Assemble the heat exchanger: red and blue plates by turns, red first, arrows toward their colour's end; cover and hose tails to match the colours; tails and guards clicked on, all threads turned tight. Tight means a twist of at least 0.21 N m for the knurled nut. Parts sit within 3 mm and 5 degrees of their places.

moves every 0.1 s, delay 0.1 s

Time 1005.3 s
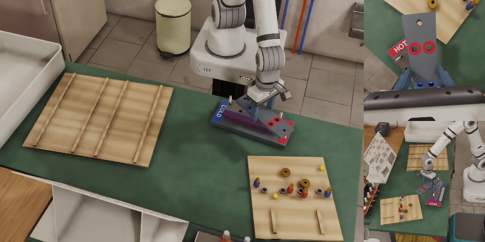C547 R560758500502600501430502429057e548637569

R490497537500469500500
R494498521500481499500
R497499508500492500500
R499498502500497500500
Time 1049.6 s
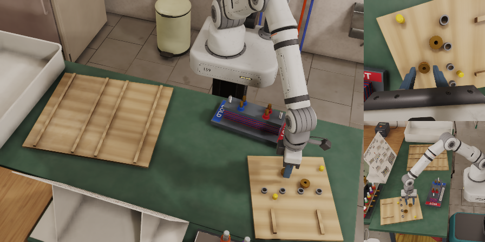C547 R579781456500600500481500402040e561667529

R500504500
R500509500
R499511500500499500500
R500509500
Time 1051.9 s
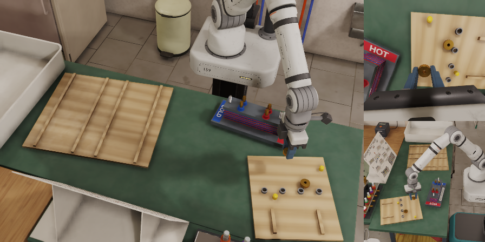C547 R579764467500600500528500404028e559653542

R500476543500448500500
R500488543500447501500
R500496544500447501500
R501499543500448500500
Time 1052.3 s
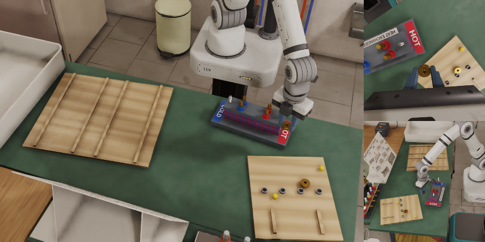C547 R580758485500600499586500449028e557643557

R500500540501452500500
R500500535501457500500
R500502524500470500500
R500503514500483500500
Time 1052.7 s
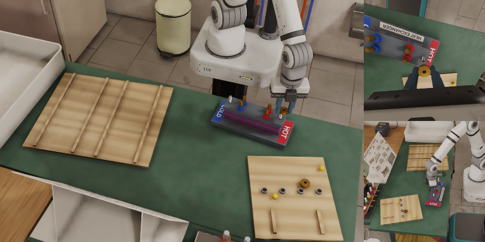C547 R580758500500600500600500508028e555639567

R500503505
hold
hold
R500499500500500500500
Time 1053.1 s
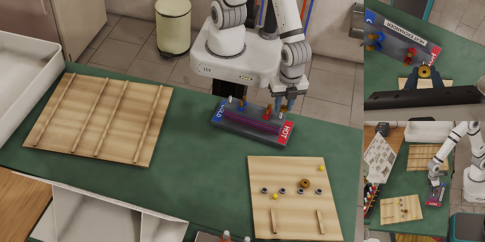C547 R580759500500600500599500511028e555639567

R500500500
R500502501
R499503501
R499504501
R500504501
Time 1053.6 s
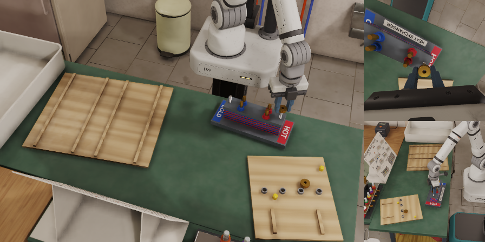C547 R580760501500600500599500511028e555639566

R500503502
R500502502
R500502501
R500503500
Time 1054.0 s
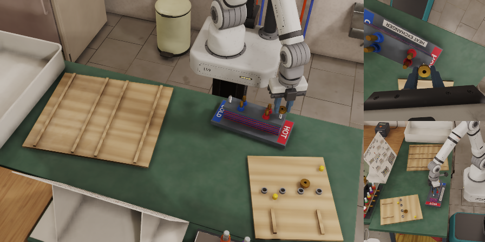C547 R580761501500600500599500511028e556639566

R500504500
hold
hold
hold
hold
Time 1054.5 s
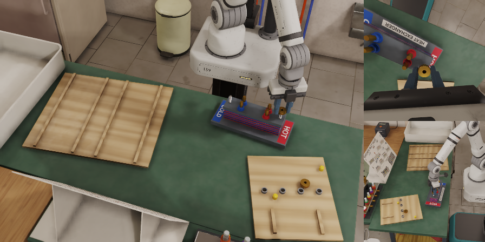C547 R580762501500600500599500511028e556639565

R500501500
R500503500
R500507500
R500510500
R500511500
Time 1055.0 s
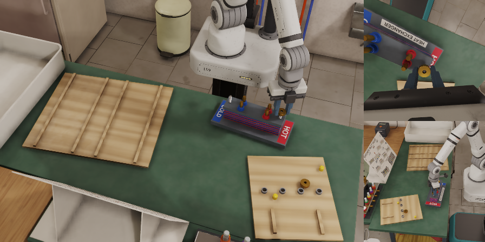C547 R580765501500600500599500511028e556640564

R500510500
R500507501
hold
R500503501
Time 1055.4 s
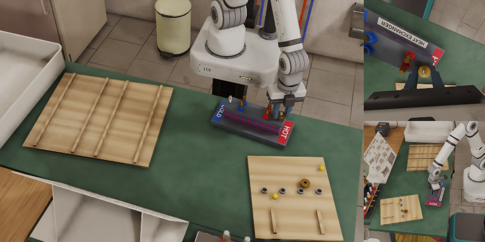C547 R580767501500600500599500511028e557641562

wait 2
R500503501500515500500
R500503501500531500500
R500503501500546500500
R500503501500556500500
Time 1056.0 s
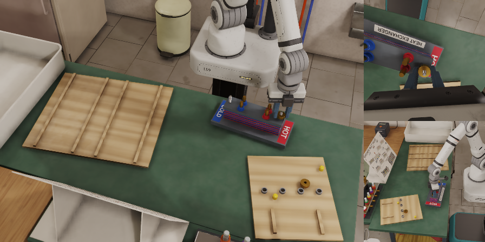C547 R580767501500600500599500483028e557641562

R500503501501561499500
R500503501501562499500
R500503501500562500500
R500503501500562500500
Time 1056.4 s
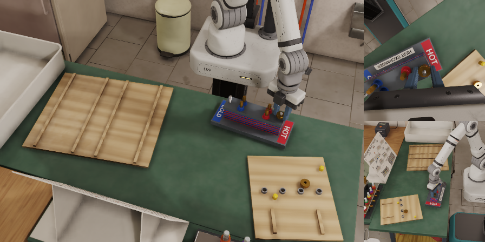C547 R580767501500600500553500415028e557641562

R500503501501563500500
R500502501501563499500
R500502501500562499500
R500502501501562500500
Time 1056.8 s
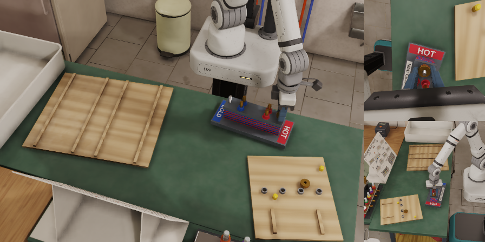C547 R580767501500600500468500405028e557641562

R500502501501563500500
R500502501501563500500
R500502501500562499500
R500502501500562499500
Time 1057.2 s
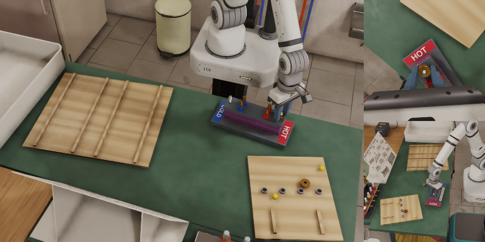C547 R580767501500600499403499474028e557641562

R500502501501562499500
R500502501501563499500
R500502501501563499500
R500502501500562499500
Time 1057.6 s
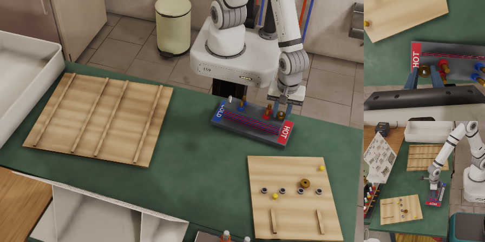C547 R580767501499600500413500549028e557641562

R500502501500562499500
R500502501500563499500
R500502501500563499500
R500502501501562499500
